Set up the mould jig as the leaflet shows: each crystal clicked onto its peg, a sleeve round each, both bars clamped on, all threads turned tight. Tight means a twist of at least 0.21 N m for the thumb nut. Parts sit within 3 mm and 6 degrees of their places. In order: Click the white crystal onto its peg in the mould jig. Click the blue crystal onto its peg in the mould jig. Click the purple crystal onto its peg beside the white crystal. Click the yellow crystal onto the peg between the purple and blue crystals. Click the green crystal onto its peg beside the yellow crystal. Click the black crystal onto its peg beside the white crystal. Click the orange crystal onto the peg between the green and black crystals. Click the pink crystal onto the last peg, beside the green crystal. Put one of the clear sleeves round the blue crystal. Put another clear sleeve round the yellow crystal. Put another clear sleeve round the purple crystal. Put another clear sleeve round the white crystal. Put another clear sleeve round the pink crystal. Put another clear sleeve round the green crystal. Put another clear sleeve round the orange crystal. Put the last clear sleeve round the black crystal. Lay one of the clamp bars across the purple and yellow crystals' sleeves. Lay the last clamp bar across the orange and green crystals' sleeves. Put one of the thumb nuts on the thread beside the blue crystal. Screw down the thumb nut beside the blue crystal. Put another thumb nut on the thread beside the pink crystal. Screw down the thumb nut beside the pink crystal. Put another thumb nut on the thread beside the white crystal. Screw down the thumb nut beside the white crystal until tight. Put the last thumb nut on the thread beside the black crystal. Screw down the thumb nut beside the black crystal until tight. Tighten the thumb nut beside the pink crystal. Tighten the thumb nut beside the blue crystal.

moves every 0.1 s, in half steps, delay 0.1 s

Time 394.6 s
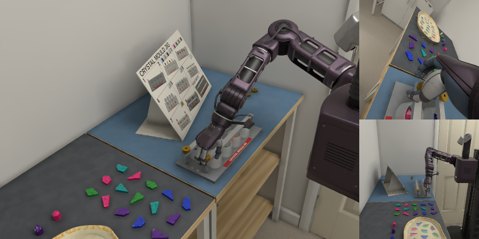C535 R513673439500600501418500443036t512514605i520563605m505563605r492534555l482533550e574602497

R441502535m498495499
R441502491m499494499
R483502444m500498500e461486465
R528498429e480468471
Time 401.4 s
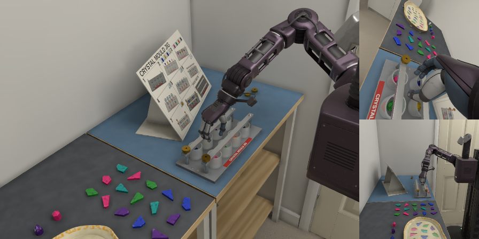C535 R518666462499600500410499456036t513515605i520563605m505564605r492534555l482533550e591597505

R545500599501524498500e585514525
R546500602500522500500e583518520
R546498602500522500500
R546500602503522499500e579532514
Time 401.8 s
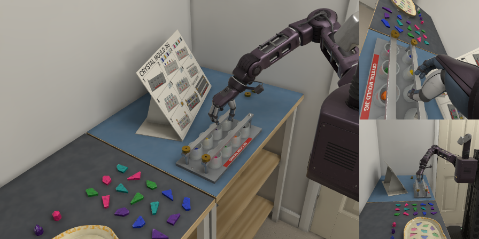C535 R527666484500600499404499471036t513515605i520563605m505564605r492534555l482533550e609600510

R544500601503522499500e572538511
R546500602501524498500
R545498604500524500500
R546498602500522500500
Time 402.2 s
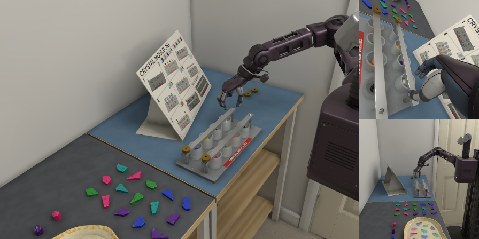C535 R537666506500600500401500487036t513515605i520563605m505564605r492534555l482533550e624607512

R546500602503522499500
R545500604503524499500e530512496
R544500601501522498500e521508496
R546498602501522498500e516512498
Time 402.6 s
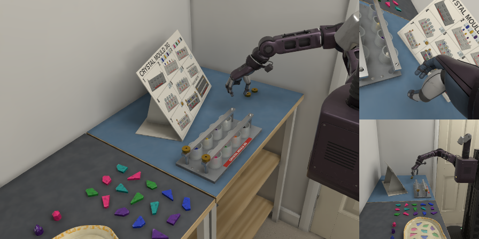C535 R547666528500600500400500504036t513515605i520563605m505564605r492534555l482533550e633611512

R544500601502522501500e509510500
R545506599502524501500
R541522593503524499500
R534542577501520498500
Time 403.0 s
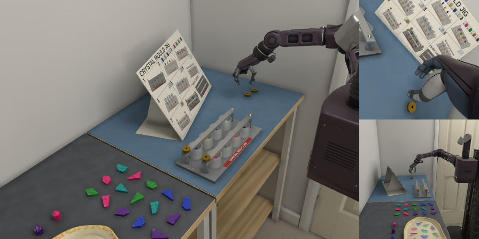C535 R556667550499600500402499520036t513515605i520563605m505564605r492534555l482533550e635613512

R520552548500516500500
R508550521502514501500
R503532503
hold
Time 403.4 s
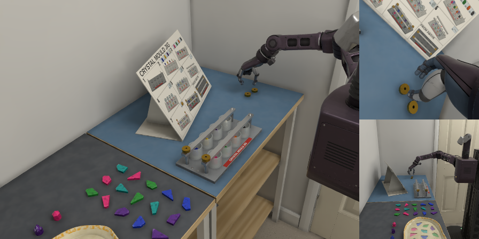C535 R561676562500600499405500532036t513515605i520563605m505564605r492534555l482533550e633618513

hold
R499498497
R499500497
R501512498
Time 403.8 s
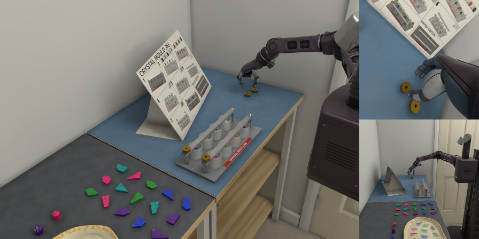C535 R562678562500600500406500533036t513515605i520563605m505564605r492534555l482533550e633619513

R501526498501500498500
R501538498
R500544496
R502540496
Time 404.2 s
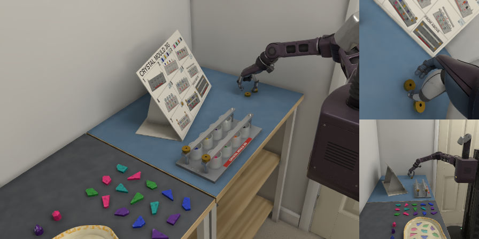C535 R562684562500600500406500533036t513515605i520563605m505564605r492534555l482533550e632621513

R501528498
R499514497
R499504497
hold
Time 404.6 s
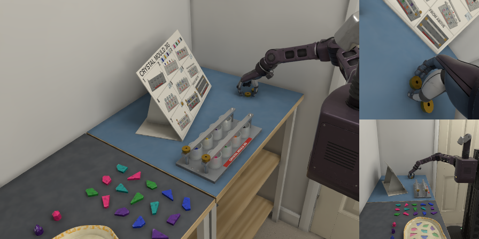C535 R562690562500600500406500533036t513515605i520563605m505564605r492534555l482533550e631624514

Rt500505500i500495500m500496500
hold
Rm500496500
Rt500505500i500495500m500496500
Ri500495500m500496500
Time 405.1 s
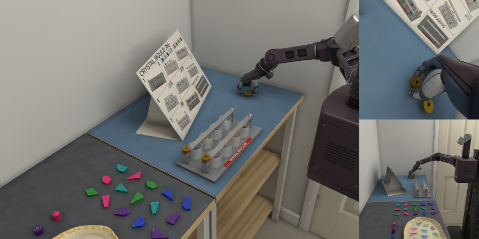C535 R562690562500600500406500533028t513519605i520559605m505560605r492534555l482533550e631624514

Rt499505500i500495500m500496501
Rt499500500i500499500m500496501
Rm500495500
Rt500503499i499497499m500499499
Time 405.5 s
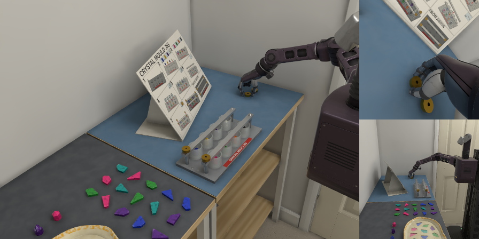C535 R562690562500600500406500533023t513521605i521556606m505556606r492534555l482533550e631624514

Rt501509498i499495499m500498499r500500499
Rt501514496i499493498m500497498r500500497l500500498
Rt501515496i499493498m500495498
hold
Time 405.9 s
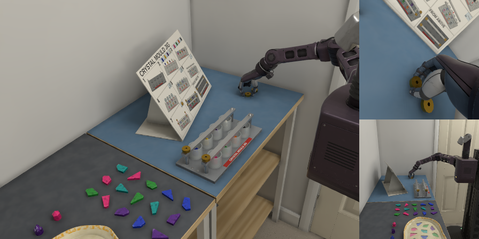C535 R562690562500600500406500533021t512522604i520556605m505555605r492534555l482533550e631624514

Rt502512497m500494498r500500498l501500498
Ri499492498r500500498
Rr500500498l500500498
hold
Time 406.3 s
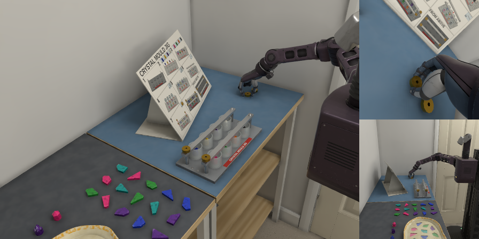C535 R562690562500600500406500533020t512522604i520556605m505555605r492534552l483533547e631624514

R500496496t502513497m500495498r500500498l500500498
R498472495500494500500e500486500
R497444492500488500500e505474498
R491420481500486500500r500501498l500501498
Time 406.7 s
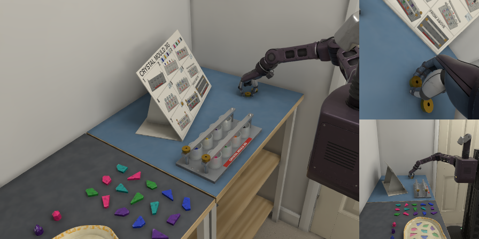C535 R562688562500600500405500532020t513522604i520555605m506555605r492534550l482533545e631623514

R486412467500482500500
R475420449500480500500
R465434432500480500500
R460458418500482500500r499501499l500501499
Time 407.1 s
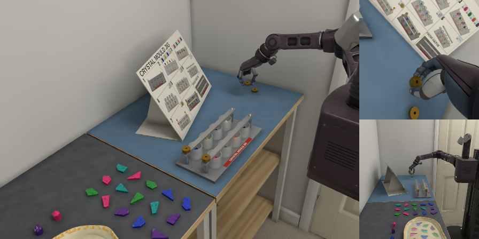C535 R559672555500600500402500520020t513522604i520555605m506554605r492535548l482534543e634617513

R458474409500480500500e499480497
R455488405499480502500e492480499
R455496405497480501500
R455498405498480499500
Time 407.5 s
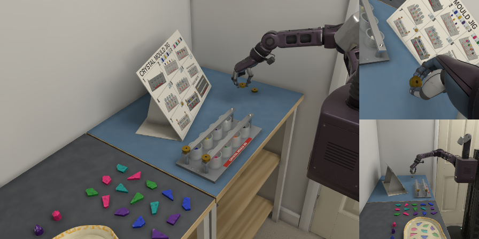C535 R550666538500600501400500506020t513522604i520555605m506554605r491535547l482535542e634612512

R456500408498480499500
R457498410500482500500
R462502419500484500500e466486502
R474514445499488502500e475492502
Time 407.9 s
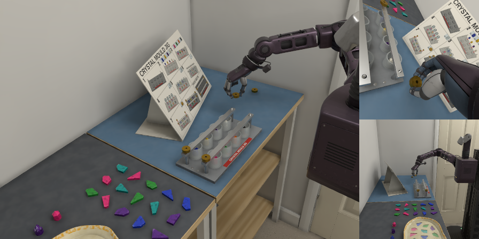C535 R541666519500600500400500492020t513522604i520555605m506554605r491535547l482535542e629610513

R486524472e486504502
R497520492
hold
R499498497500500500500
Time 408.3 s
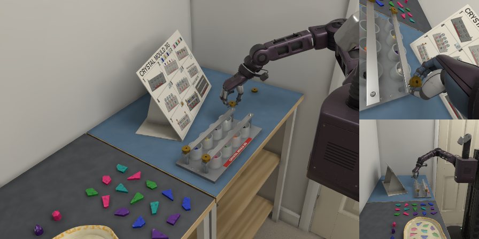C535 R538669512500600500401500487020t513522604i520555605m506554605r491535547l482535542e625609513

hold
R499498497
R501504498
R501510498
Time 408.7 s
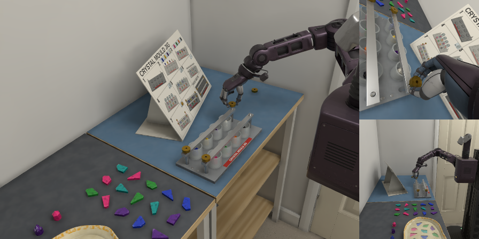C535 R537669512500600500401500487020t513522604i520555605m506554605r491535547l482535542e625609513

R501512498
R498510499
hold
hold
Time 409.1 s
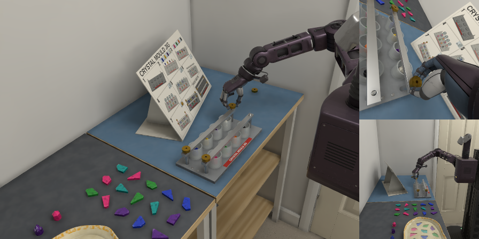C535 R538672512500600500401500487020t513522604i520555605m506554605r491535547l482535542e624610513

hold
R502502496
R502504496
hold
Rt502510498i499494499m499496499r500501500
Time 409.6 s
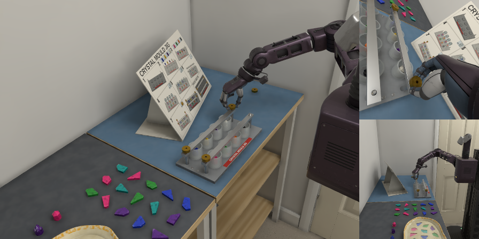C535 R538672512500600500401500487020t512523604i520555605m506555605r491535547l482535542e624611513

Rt501503500i500498500m500498500r500501500
Rt500499500i500501500m500501500r500499500
Rt500497500i500503500m501503500r500499500
Rt500495499i500505499m500505499
Rt501492499i499508499m500508499r500499503l501498502
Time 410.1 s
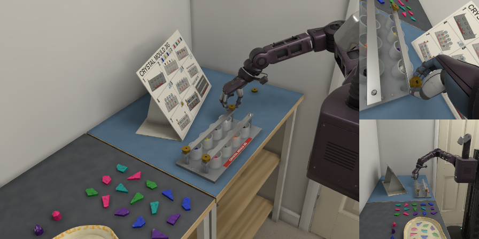C535 R538673512500600500401500487024t512521605i521557606m505557606r491535547l482535542e624611513

Rt500495500i499505500l500498504
Rm500504500r500499506l500499503
Rl500499505
R499500497m500500501
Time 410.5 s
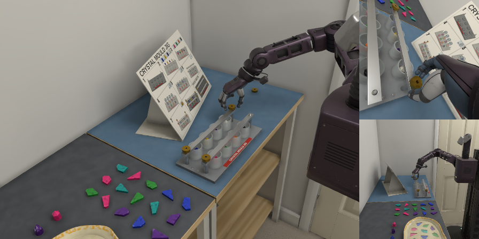C535 R538672512500600500401500487037t512515604i520564605m506564605r492534550l482533545e624611513

R500500496r500500502
Rm500499500r500500502
Rl500500501
hold
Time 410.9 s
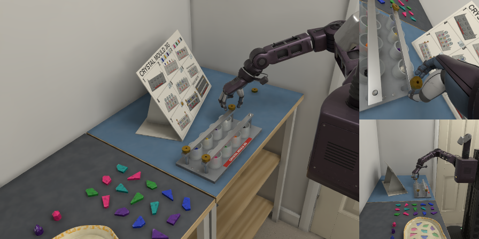C535 R538673512500600500401500487037t512515605i520564606m506564605r492534555l482532549e624611513

Rr500500501
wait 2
R496498518
R491498535
R478498525
R470500499
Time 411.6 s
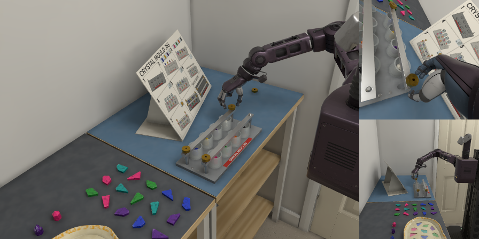C535 R537672515500600500401500487037t512515605i520564606m506564605r492534556l482532550e623612513

R480498456
R505500425e504474495
R541498439t504502500
R558496478500500500500t511508501e565512496
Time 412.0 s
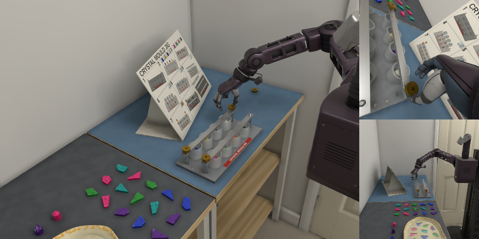C535 R534673510500600500401500487043t503508604i520564606m506564605r492534556l482532550e620610513

R540498538t504504500e548530500
R507502573t501501500
R465502559
R443502514i499494499m499495499
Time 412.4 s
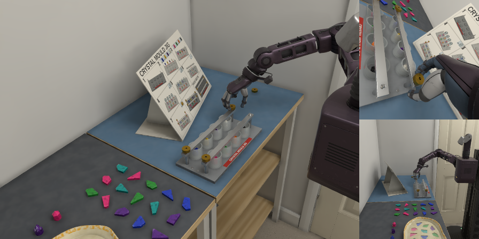C535 R541672513500600500401500486041t513516605i521569606m506568606r492534556l482532550e627613513

R456500456
R493498422i500499500
R538496440e537484495
R559496481t509508500
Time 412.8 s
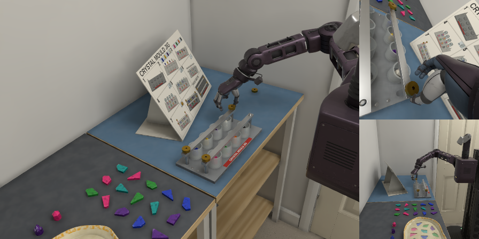C535 R534673510501600500401501487043t505508604i520563605m505563605r492534556l482532550e621611514

R540500538
R505502572t500501500
R463502558
R443502518
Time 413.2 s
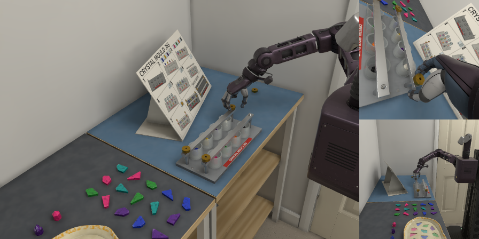C535 R540672513500600500401500486040t513516604i521568606m506568606r492534556l482532550e627612513

R460500458m500499500e459478499
R493498422e495472496
R536496439e537486495
R557496480t509508501e563506496
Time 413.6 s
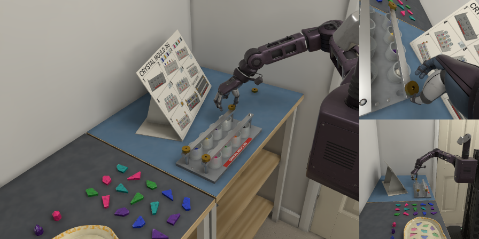C535 R534673510501600500401501487043t505508604i520563606m505563605r492534556l482532550e620610513

R542500539t503504500e545516498
R505500572t501501500e505516502
R463502558e463506505
R442504516m499494499
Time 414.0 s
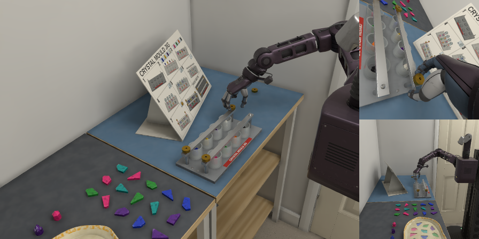C535 R541672513500600500401500486040t513516605i522568606m506568606r492534556l482532550e627612513

R460500458m500499500
R495498423
R538496440
R557496482t509507500e563514497
